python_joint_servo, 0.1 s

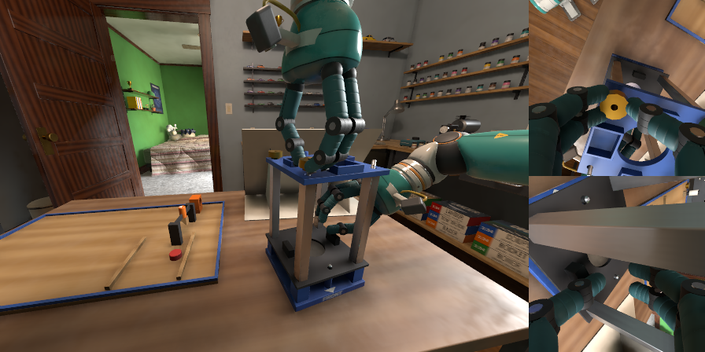R joints 72 33 -56 58 -59 71 97, 527 12 97, -23 78 -58, -17 56 81, 21, tips 0 -19 146, 12 19 146, -12 19 146. L joints 105 47 -74 104 -78 90 134, 419 51 242, 0 0 -100, 60 80 0, 14, tips 0 16 144, 12 -15 146, -12 -15 146. Torso joints 470. Base. Head 19 17. Camera 195 31 286, 90 32 -30, 33 -94 0
right.servo_j([1.259, 0.567, -0.982, 1.012, -1.028, 1.239, 1.690])
right.gripper.move(0.021)
right.move_thumb(0.000, -0.019, 0.146)
right.move_index(0.012, 0.019, 0.146)
right.move_middle(-0.012, 0.019, 0.146)
left.servo_j([1.841, 0.819, -1.287, 1.822, -1.369, 1.577, 2.333])
left.gripper.move(0.014)
left.move_thumb(0.000, 0.016, 0.144)
left.move_index(0.012, -0.015, 0.146)
left.move_middle(-0.012, -0.015, 0.146)
torso.move(0.470)
base.move(0.000, 0.000, 0.000)
head.move(0.339, 0.301)

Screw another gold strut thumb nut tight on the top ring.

right.servo_j([1.257, 0.565, -0.983, 1.008, -1.030, 1.238, 1.686])
right.gripper.move(0.030)
right.move_thumb(0.000, -0.028, 0.147)
left.servo_j([1.841, 0.819, -1.287, 1.820, -1.370, 1.577, 2.331])
left.gripper.move(0.000)
left.move_thumb(0.000, -0.012, 0.128)
left.move_index(0.012, 0.009, 0.135)
left.move_middle(-0.012, 0.007, 0.135)
